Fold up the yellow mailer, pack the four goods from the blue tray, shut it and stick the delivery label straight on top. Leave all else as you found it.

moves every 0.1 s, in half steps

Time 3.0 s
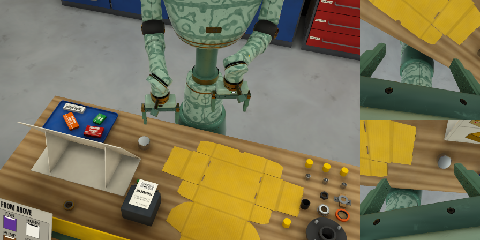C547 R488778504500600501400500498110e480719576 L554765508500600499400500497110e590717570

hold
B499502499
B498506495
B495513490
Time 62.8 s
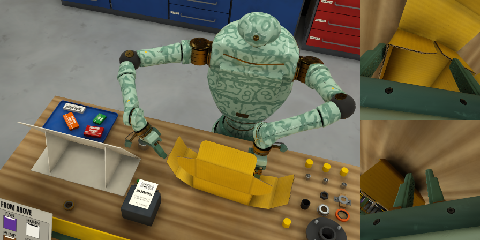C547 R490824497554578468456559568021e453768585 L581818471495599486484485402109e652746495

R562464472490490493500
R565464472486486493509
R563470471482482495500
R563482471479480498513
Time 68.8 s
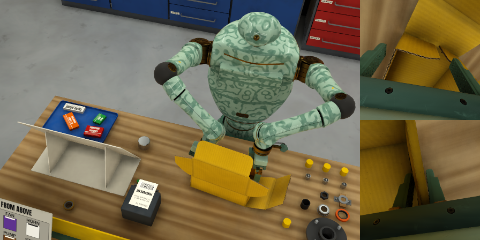C547 R522832482469591473409480537023e492745537 L582818472495599489484488402108e652746495

R493528503
R493518503
R494508501
R494498501500500507492
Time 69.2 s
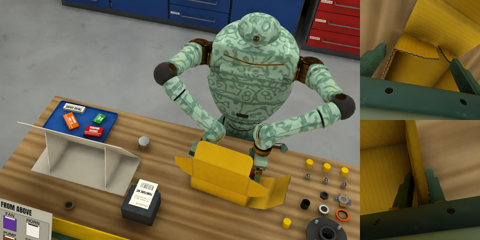C547 R522832482469591474409479537023e492744537 L582818471495599489484488402108e652746495

R497494501498500503500
R501494498495500497500
R503498499496500495500
R503498499496500495500 L500500500
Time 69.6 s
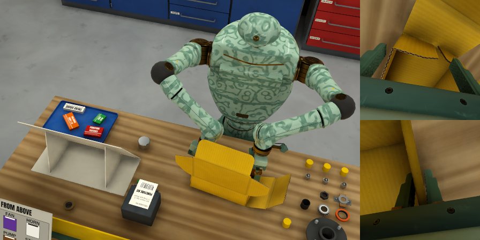C547 R523831482473592471409486539017e490744538 L582817471495599489484488402108e652746495

R503498499498498499495
hold
hold
R504506498493498500500
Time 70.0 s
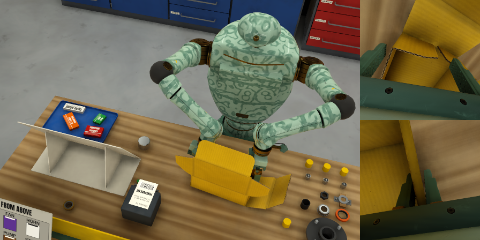C547 R523831482475592470409488538016e489744539 L582817471495599489484488402108e652746495

R507510497487496498503
R500510500493496510500
R491512503503498524500
R491516503506500523500
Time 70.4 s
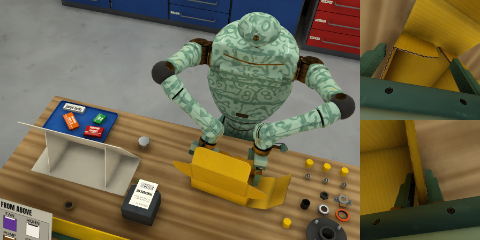C547 R523831482470590468409482536021e490744538 L582817471495599489484488402108e652746495

R493522503503502517500
R493530503500502510500
R494536501
R494538501
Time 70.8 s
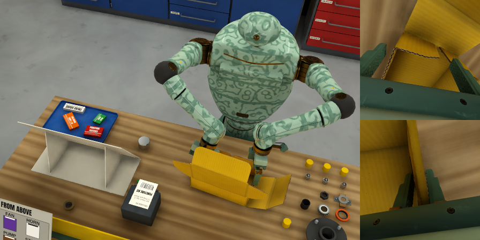C547 R523832482468589469409480536022e492744537 L582817472495599489484488402108e652746495

hold
hold
hold
R494534501
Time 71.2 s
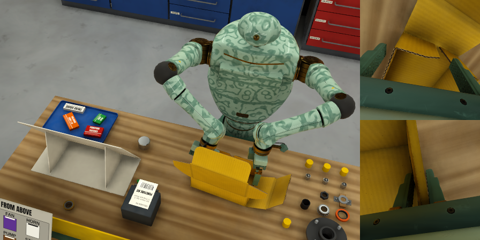C547 R523832482468590469409480536022e492744537 L582817472495599489484488402108e652746495

R494532501
R494524501
R494514501
R496502502
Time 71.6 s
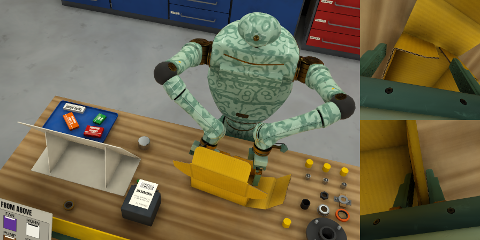C547 R523832482468590469409480536022e492744537 L582818472495599489484488402108e652746495

R496494502498502506504
R500490500496500499500
R504492498495498494490
R505496496494498491500
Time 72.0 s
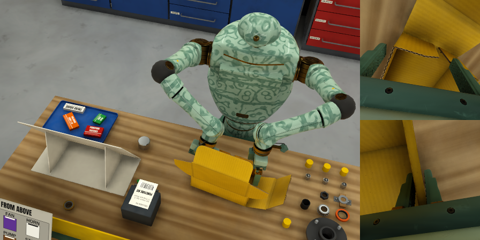C547 R523830482473591468408486538016e490743539 L582817471495599489484488402108e652746495

R504498498495498494500
R504498498495498497500
hold
R500500500
hold
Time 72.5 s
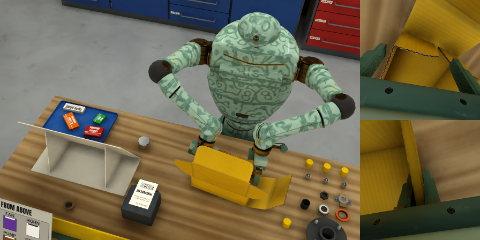C547 R524830481477591466408490538013e487744540 L582817471495599489484488402108e652746495

hold
hold
R500498500500500500500 L500498500
hold
R499498502
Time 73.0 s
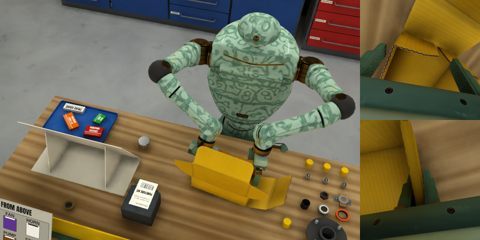C547 R524830481477591466408491538013e487744540 L582817471495599489484488402108e652746495

L501500503
hold
hold
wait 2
R502508501498500499500
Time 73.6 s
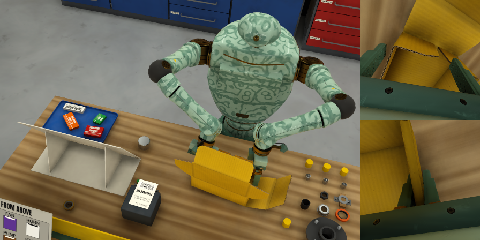C547 R524830481477591466408491538012e487744540 L582817471495599489484488402108e652746495

R503516499497500498504
R497514501501500506500
R493508503504500515500
R491510503507500522500
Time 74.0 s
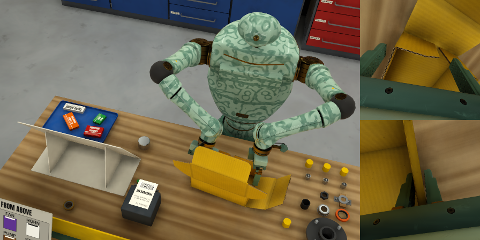C547 R523831482473590467408486537018e489744539 L582817471495599489484488402108e652746495

R489512505507500522503
R491516503505502518500
R492522504504502512500
R493528503
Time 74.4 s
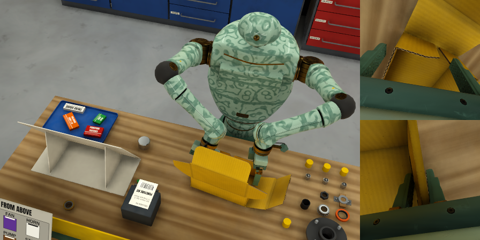C547 R523831482466589469409478536023e493743537 L582817472495599489484488402108e652746495

R493534503
R492534504501502506496
hold
hold
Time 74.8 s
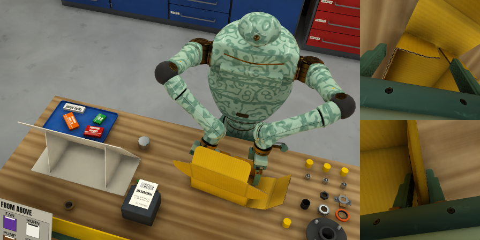C547 R523832482467589470409479537022e493744537 L582817472495599489484488402108e652746495

hold
hold
hold
R491526503502502511500
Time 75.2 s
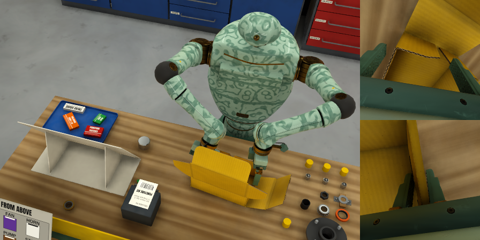C547 R523832482467589470409479537023e493744537 L582817472495599489484488402108e652746495

R489518505
R489510505503502514500
R488504507501502513492
R494500505498502506500
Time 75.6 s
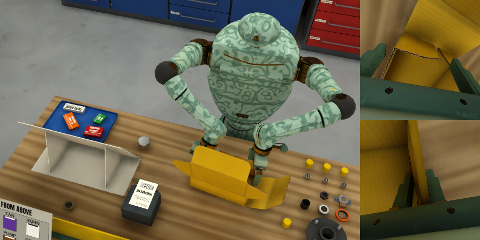C547 R522831483466589470410478537023e493743537 L582817471495599489484488402108e652746495

R500500500495502497500
R507500497494500491500 L500500500
R507500500496498492500
R506498499497498498495
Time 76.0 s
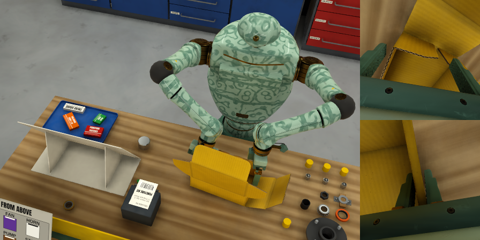C547 R523831482474591467409487539017e489744539 L582817471495599489484488402108e652746495

hold
R500500500
hold
R500502500499500504500
R497504501501504503500
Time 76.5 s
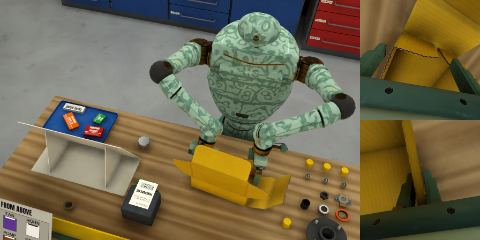C547 R523831482475591467409489539016e488744539 L582817471495599489484488402108e652746495

R496508499501508503504
R494512501
R494518501499504504500
R496526502
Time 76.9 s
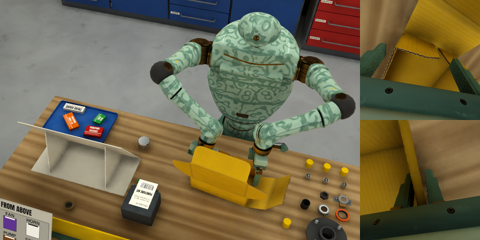C547 R523832482474591468410489542020e489745539 L582817472495599489484488402108e652746495

R496530502
hold
hold
R496526499
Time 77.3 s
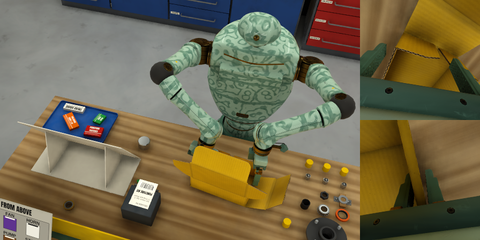C547 R523833482475592470410489542020e489746539 L582817472495599489484488402108e652746495

hold
hold
hold
hold
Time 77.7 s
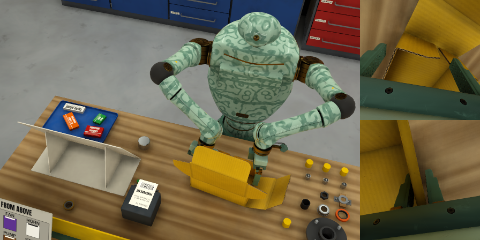C547 R523833482475592470410489542020e489746539 L582817472495599489484488402108e652746495

hold
hold
hold
hold
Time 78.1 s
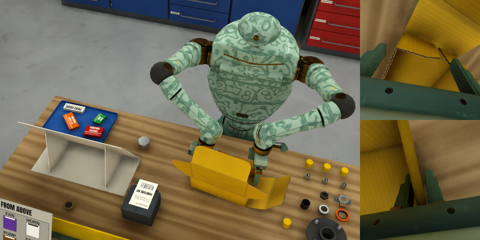C547 R523833482475592470410489542020e489746539 L582817472495599489484488402108e652746495

hold
hold
hold
hold
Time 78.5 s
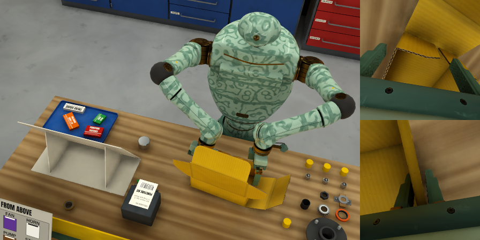C547 R523833482475592470410489542020e489746539 L582817472495599489484488402108e652746495

hold
hold
hold
hold
